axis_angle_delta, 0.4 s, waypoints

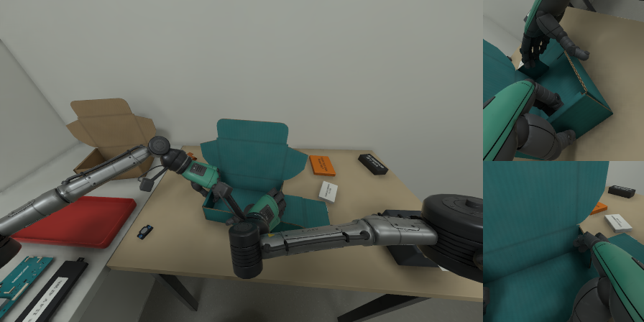R 459 25 45, 51 37 -78, 65 -75 8, 96, tips 15 -36 106, 21 130 107, 6 129 109, -14 132 103, -30 123 85. L 487 152 36, 11 -11 -99, 11 99 -10, 4, tips 16 -36 124, 23 -55 124, 6 -55 123, -10 -44 54, -22 -42 51. Base. Head 7 29. Camera 168 12 453, 77 11 -63, 12 -99 -2

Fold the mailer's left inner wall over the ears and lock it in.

right position: 0.2 0.0 -0.3; rotation: 0.87 0.36 -0.33 0.9; thumb: 0.0 0.0 0.0; index: 0.0 0.1 0.0; middle: -1.5 1.0 -0.8; ring: 1.2 -1.5 0.7; little: 0.0 0.1 -0.1
left position: -0.1 -0.3 -1.7; rotation: 0.65 0.73 0.19 2.5; gripper: 0.0; thumb: 0.0 -0.8 -0.2; index: -0.1 0.0 0.0; middle: 0.0 -0.1 0.0; ring: 0.0 0.0 0.1; little: 0.0 0.0 -0.1
base: 0.0 0.0 0.0
